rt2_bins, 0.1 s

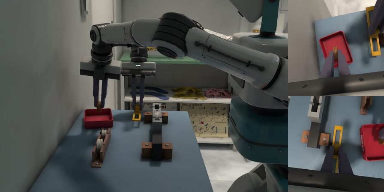R 458 -151 826, -2 39 -92, 100 5 0, 14. L 586 -81 859, 13 -29 -95, -99 -7 -12, 12. Camera 354 884 1188, 7 -95 -29, -100 -8 1

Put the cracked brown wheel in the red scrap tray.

0 128 128 128 128 128 128 255 128 128 124 128 128 128 255
